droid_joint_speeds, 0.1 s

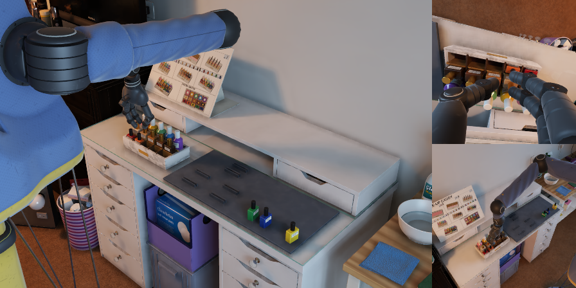R joints 84 11 -106 98 -71 -18 88, 700 120 155, 16 4 -99, 2 100 5, 16, tips 0 -20 177, 15 18 178, -15 19 178. Torso joints 832. Base. Camera -638 -1132 1136, 71 48 -51, 55 -83 -1

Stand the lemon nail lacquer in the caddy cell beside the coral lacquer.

[0.16, 0.41, -0.08, 0.45, 0.07, 0.04, -0.37, 0.89, 0.000, 0.000, 0.000, 0.000, 0.000, 0.000, 0.000, 0.000, 0.000, -0.004, 0.000, 0.000, 0.00]
